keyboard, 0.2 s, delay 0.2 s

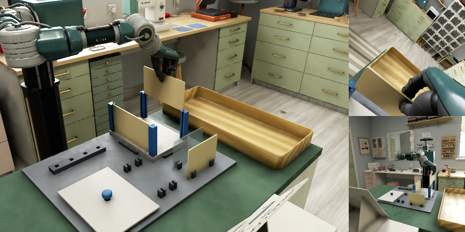R -27 417 1055, 6 100 4, 65 -7 76, 0, tips 15 38 124, 24 53 125, 8 51 126, -10 43 56, -22 42 51. Base. Camera 650, 1 47 88, 100 -3 0

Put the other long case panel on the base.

-
